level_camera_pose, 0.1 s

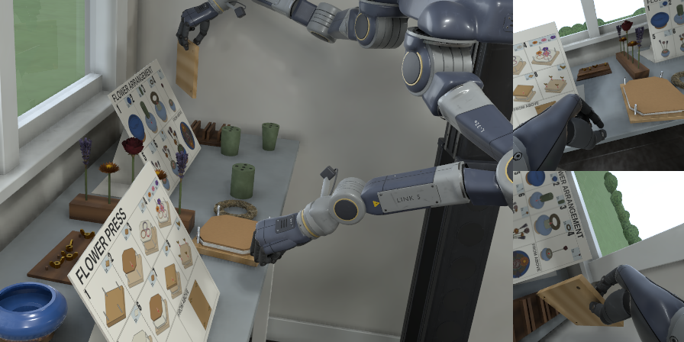R -167 433 2084, -22 94 26, -88 -8 -46, 6, tips 16 35 124, 22 56 125, 9 56 125, -10 43 56, -22 42 51. L 82 657 1203, -7 92 40, 100 7 2, 0, tips 14 -38 125, 16 -55 126, 6 -43 74, -10 -40 66, -22 -39 60. Base. Camera 730, 3 37 93, 100 -9 0
R458608771478594526412492454006t500500500i500500500m500500500r500500500l500500500 L520664551493592540600507502000t500500500i500500500m500500500r500500500l500500500 B500500500

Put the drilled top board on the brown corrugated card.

R460606770475594524415491449000t502529486i498486494m497487493l501499501 L520664551493591540600507502000i499500500
